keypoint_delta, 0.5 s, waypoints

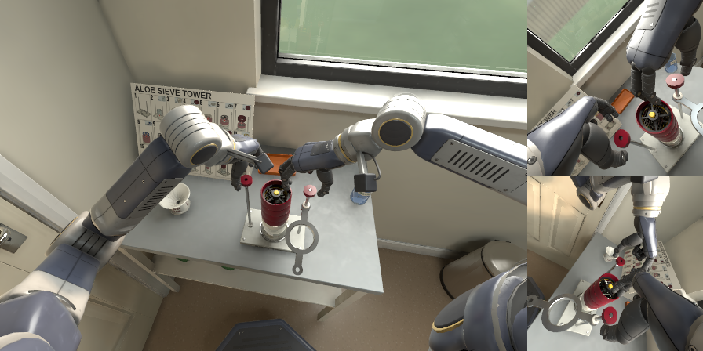R 93 435 308, 0 100 1, -94 0 34, 61, tips 15 9 124, 24 85 125, 7 85 125, -10 40 66, -22 39 60. L -39 434 346, 1 100 0, -43 0 -90, 61, tips 11 -9 124, 23 -84 125, 6 -84 125, -10 -40 66, -21 -39 59. Base. Head -5 52. Camera 683, 0 78 62, 100 0 0

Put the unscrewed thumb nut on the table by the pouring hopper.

R501501501495499502504499499t500501500i500500500m500500500r500500499l500500500 L498498488483499515514499484t503500500i500499500m500500500r500500500l500500499 B500500500
